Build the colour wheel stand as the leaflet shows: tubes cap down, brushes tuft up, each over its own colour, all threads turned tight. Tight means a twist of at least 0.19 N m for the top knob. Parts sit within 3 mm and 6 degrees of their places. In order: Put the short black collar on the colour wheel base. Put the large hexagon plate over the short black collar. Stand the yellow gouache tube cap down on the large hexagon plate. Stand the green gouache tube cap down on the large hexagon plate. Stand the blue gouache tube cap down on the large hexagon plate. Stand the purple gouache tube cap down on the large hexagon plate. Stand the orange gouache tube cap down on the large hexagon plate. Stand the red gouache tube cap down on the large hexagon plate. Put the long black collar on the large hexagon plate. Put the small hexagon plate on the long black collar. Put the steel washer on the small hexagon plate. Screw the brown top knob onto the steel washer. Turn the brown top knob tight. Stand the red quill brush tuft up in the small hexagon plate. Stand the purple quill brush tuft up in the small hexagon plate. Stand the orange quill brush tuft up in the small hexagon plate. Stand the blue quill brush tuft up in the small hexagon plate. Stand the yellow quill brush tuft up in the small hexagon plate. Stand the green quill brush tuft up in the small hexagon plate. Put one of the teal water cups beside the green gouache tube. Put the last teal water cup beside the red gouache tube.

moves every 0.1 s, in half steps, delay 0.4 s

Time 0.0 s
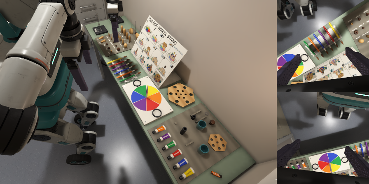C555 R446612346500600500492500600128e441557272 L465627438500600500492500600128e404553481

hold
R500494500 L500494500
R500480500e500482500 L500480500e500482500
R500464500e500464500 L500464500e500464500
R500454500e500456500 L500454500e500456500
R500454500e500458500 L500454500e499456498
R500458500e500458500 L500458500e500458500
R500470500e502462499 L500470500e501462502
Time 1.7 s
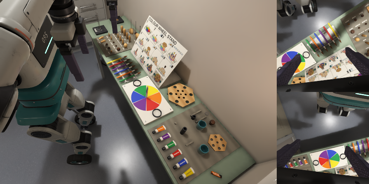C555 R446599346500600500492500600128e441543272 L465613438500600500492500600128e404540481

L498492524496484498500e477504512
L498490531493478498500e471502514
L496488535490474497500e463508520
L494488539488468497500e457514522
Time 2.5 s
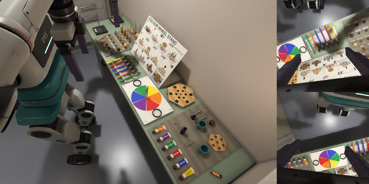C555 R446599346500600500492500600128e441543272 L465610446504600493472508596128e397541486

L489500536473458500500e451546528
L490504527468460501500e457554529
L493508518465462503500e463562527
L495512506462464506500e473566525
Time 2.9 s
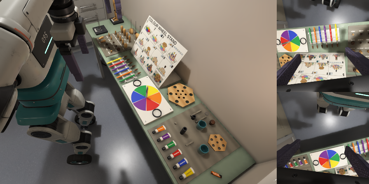C555 R446599346500600500492500600128e441543272 L463608455511597479445523580128e386547492

L499516496459468508500
L505516484458472511500e493574520
L510516470458478514500e507574517
L513514458459484515500e515572514
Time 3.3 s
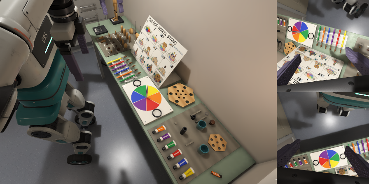C555 R446599346500600500492500600128e441543272 L461609460519589460424540552128e376560499

L517510445462488516500e528570511
L518506437463494517500e538572507
L519502429466498518500e550564503
L519498424470502520500e556552498
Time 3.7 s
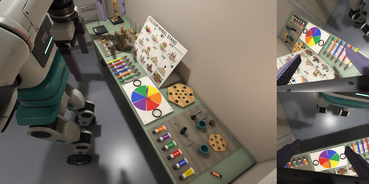C555 R446598346500600500492500600128e441543272 L462613456522574437413544521128e374577503

L516494421475506521500e561532495
L512490419481510521500e563528491
L509488421484510519500e563518488
L504490425489510518500e558506487
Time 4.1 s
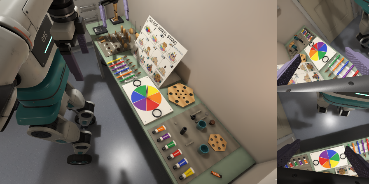C555 R446598346500600500492500600128e441543272 L466614443517559421407537507128e382592505

L502488429493512518500e556500486
L498488434497512517500e557498483
L496490441501510514500e550494483
L495492449502508513500e539490486
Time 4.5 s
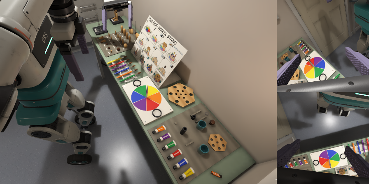C555 R446599346500600500492500600128e441543272 L469612423501547412403521510128e396598502

L493494458503508510500e535486487
L495496464504506509500e530486487
L496496471503504508500e526486488
L496498481502504506500
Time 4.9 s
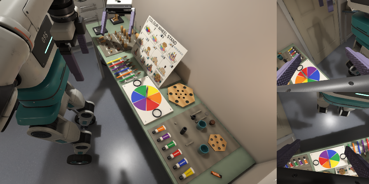C555 R446598346500600500492500600128e441543272 L468609409488545412402508518128e409598499

L497498490
L498500494
L500500497500500500500
L500500500
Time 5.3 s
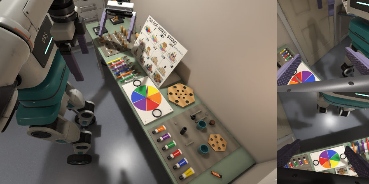C555 R446598346500600500492500600128e441543272 L467608402481546414403501523128e416595496

hold
hold
B500500497
B500500488
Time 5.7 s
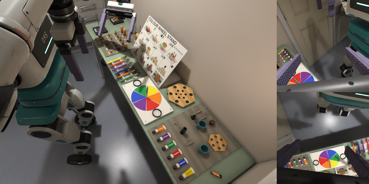C555 R446598346500600500492500600128e441543272 L467608401479547414403500523128e417594495

B500500473
L500500497 B500500458
B500500447
R499500498 L500500497 B500500438
R499500498 B500500432
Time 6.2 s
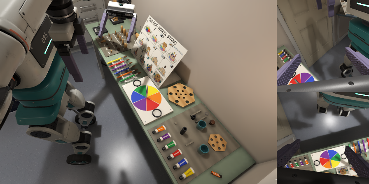C555 R445598344500600500495500600128e440543271 L468608399477546414403500526128e419594494

B500500429
B500500430
B500500434
B500500441
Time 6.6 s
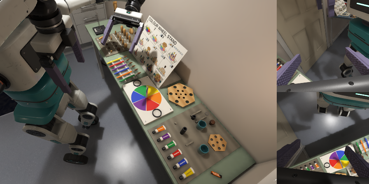C555 R441599332500600500512500599128e425543262 L472608381463546420409500542128e438595485

B500500452
B500500465
L501500502 B500500479
R501500502 B502500492
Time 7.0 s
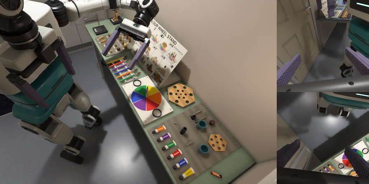C555 R432599318500600500532500595128e401543253 L473608360447547429420500560128e463595468

L500500503 B510500500
B522500501
L504502499 B536500500
B548500499
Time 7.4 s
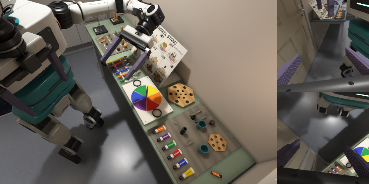C555 R427599313500600500541500591128e388543250 L472608351440547435426500567128e474594457

B556500499
B559500499
B559500500
L500500500 B555500500
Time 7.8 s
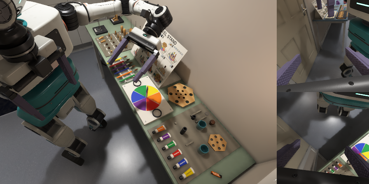C555 R438598308500600500541500591128e396543247 L482608346441547434426500567128e482594454

B548500500
B538500499
B525500499
R497498502 B511500500
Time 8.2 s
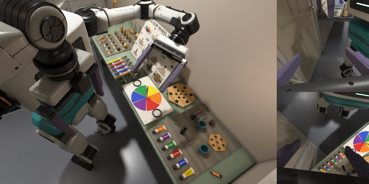C555 R459599299500600500541500591128e419543236 L503608337441547434426500567128e505594443

B502500504
B499500511
B499500519
B500500528
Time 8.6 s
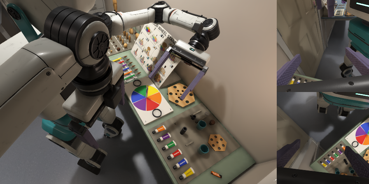C555 R476599291500600500541500591128e435543229 L520609329440546435426500567128e521595436

B500500537
B501500545
R501500502 L500500503 B501500552
B500500558
